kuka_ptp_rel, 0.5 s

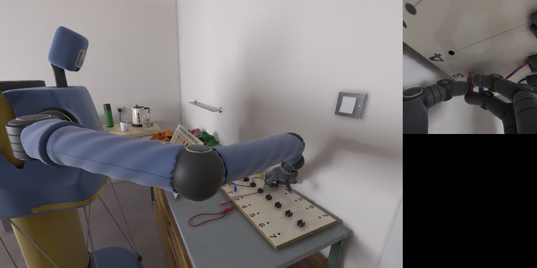R joints 89 34 -94 71 -51 23 -31, 1008 -107 45, 17 61 -77, -96 27 -1, 0, tips 0 -14 158, 15 12 160, -15 2 156. Torso joints 560. Base. Camera 519 -889 566, 13 95 -29, 99 -14 -1

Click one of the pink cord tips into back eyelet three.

PTP_REL {A1 0.61, A2 -0.96, A3 -0.95, A4 -0.25, A5 -1.42, A6 -1.35, A7 0.40}
